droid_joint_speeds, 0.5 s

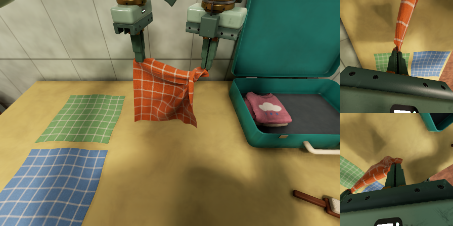R joints 136 17 -109 76 -94 110 47, 559 -95 1065, 0 -1 -100, -49 -87 1, 2. L joints 129 12 -102 61 -105 119 82, 596 82 1066, -1 0 -100, -96 27 0, 2. Torso joints 222. Base. Head 0 46. Camera 199 0 1256, 69 0 -72, 0 -100 0

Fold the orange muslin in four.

[0.02, 0.00, 0.03, 0.08, 0.03, -0.01, -0.60, 1.00, 0.00, -0.01, -0.01, -0.02, 0.01, -0.01, -0.19, 1.00, 0.000, 0.000, 0.000, 0.000, 0.00, 0.00]
